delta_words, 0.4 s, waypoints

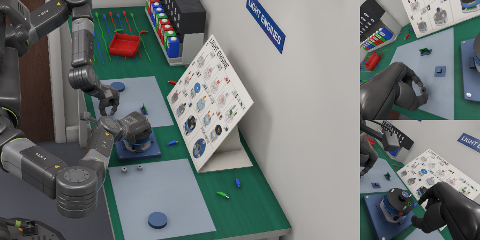R -47 1145 1414, 23 90 38, 55 -44 71, 17, tips 15 25 124, 15 71 125, 6 44 74, -10 41 66, -21 39 59. L -157 1223 1617, 0 100 0, -64 0 -76, 9, tips 16 -30 124, 16 -63 125, 7 -45 63, -10 -42 56, -22 -42 51. Base. Camera 1246, 5 60 79, 100 -8 0

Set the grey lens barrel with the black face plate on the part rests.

R up 5 away 25 tipnear 7 cw 14 tipleft 8 open 1t500498500i500500500m501500500r500499500l501499499 L up 50 away 50 cw 7 open 1t499501500i499497500m500502508r500502506l501503505 B501501500
